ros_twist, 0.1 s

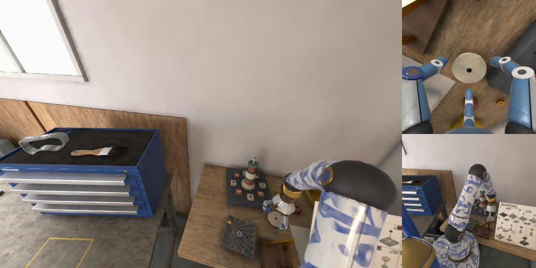R 480 -109 53, -1 0 -100, 100 10 -1, 89, tips 0 -53 146, 46 27 147, -45 26 146. Base. Camera 27 171 770, 82 19 -53, 23 -97 0

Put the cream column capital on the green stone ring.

twist: {linear: {x: 0.003, y: 0.000, z: -0.057}, angular: {x: 0.00, y: 0.00, z: 0.00}}
gripper: {position: 0.090}
thumb: {thumb_x: 0.000, thumb_y: 0.000, thumb_z: 0.000}
index: {index_x: 0.000, index_y: 0.000, index_z: 0.000}
middle: {middle_x: 0.000, middle_y: 0.000, middle_z: 0.000}
cmd_vel: {linear: {x: 0.000, y: 0.000}, angular: {z: 0.00}}
